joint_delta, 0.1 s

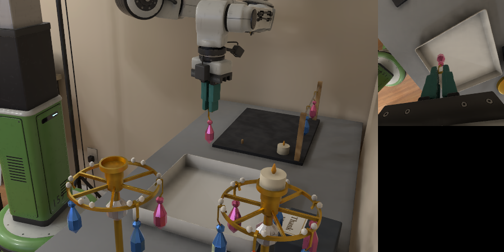R joints -42 81 92 139 -83 -96 20, 563 -104 1031, 1 0 -100, 89 -45 0, 11. Torso joints 486. Base. Camera 758 -1019 1367, -24 89 -39, 96 27 1

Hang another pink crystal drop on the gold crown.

R630493486492495489398497 B500500500
